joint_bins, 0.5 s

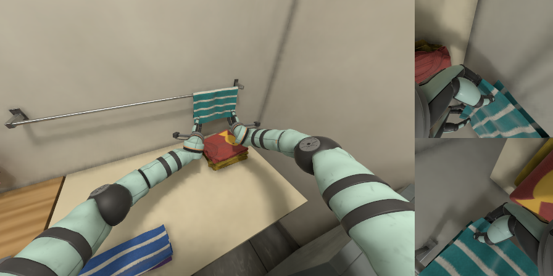R joints 98 34 -118 46 -14 -33 -19, 850 -207 923, 86 10 50, 50 6 -87, 9, tips 13 27 105, 18 47 106, 3 50 105. L joints 79 11 -56 49 -14 -42 -81, 788 -31 922, 84 -19 50, -49 11 86, 10, tips 13 -26 105, 17 -47 106, 4 -50 105. Torso joints 161. Base. Head -6 26. Camera 212 -10 1284, 77 -9 -64, -10 -100 2

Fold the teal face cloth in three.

128 128 128 129 128 127 128 0 127 136 128 128 124 127 128 121 127 128 128 128 127 128 128 128 0 128 121 128 128 133 127 128 134 128 128 128 128 128 128 128
